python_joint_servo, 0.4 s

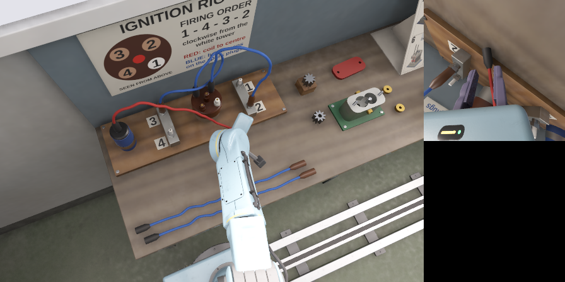R joints 6 1 -11 115 -33 46 -55, 465 -168 58, 35 -34 -87, -55 68 -49, 29. Torso joints 217. Base. Camera 190 44 939, 31 -15 -94, -38 -92 2
arm.servo_j([0.106, 0.017, -0.190, 2.009, -0.569, 0.798, -0.962])
arm.gripper.move(0.029)
torso.move(0.217)
base.move(0.000, 0.000, 0.000)

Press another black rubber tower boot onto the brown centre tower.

arm.servo_j([0.140, 0.056, -0.208, 2.049, -0.443, 0.641, -1.019])
